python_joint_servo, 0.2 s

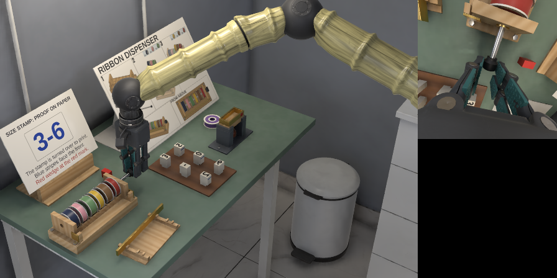R joints 114 36 40 69 122 68 -36, 916 -411 68, -1 -1 -100, 80 -60 0, 24. Torso joints 563. Camera 754 986 1153, -2 -81 -58, -100 3 0
arm.servo_j([1.995, 0.637, 0.707, 1.199, 2.138, 1.191, -0.625])
arm.gripper.move(0.024)
torso.move(0.563)

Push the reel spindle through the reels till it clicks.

arm.servo_j([1.974, 0.604, 0.720, 1.166, 2.146, 1.192, -0.620])
arm.gripper.move(0.000)
